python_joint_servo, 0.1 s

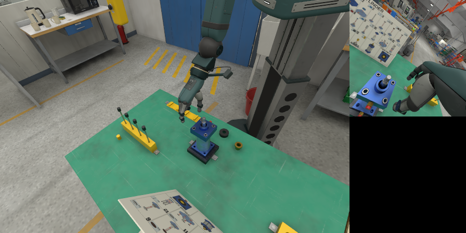R joints -41 61 102 -24 7, 483 395 200, -1 10 -100, 81 58 5, 46, tips 16 4 124, 15 87 125, 6 44 75. Torso joints 937. Base. Camera 514 822 645, 5 -69 -72, -99 4 -11
arm.servo_j([-0.718, 1.070, 1.786, -0.416, 0.126])
arm.gripper.move(0.046)
arm.move_thumb(0.016, 0.004, 0.124)
arm.move_index(0.015, 0.087, 0.125)
arm.move_middle(0.006, 0.044, 0.075)
torso.move(0.937)
base.move(0.000, 0.000, 0.000)

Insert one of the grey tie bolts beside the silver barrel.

arm.servo_j([-0.686, 1.093, 1.704, -0.350, 0.110])
arm.gripper.move(0.028)
arm.move_thumb(0.016, 0.018, 0.124)
arm.move_index(0.015, 0.075, 0.125)
